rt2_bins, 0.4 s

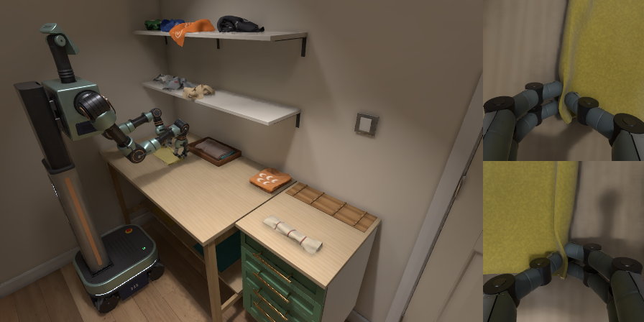R 520 -124 24, 1 27 -96, 100 0 1, 1, tips 0 -9 143, 12 9 145, -12 9 145. L 544 98 23, 2 -32 -95, -100 0 -2, 2, tips 0 9 143, 12 -9 144, -12 -11 145. Base. Camera -260 -1520 816, 60 64 -48, 72 -70 -3

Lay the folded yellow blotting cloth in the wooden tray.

0 126 128 137 132 121 127 255 128 128 128 128 128 128 128 126 127 126 128 137 122 122 128 255 128 128 128 128 128 128 128 128 128 128 128 128
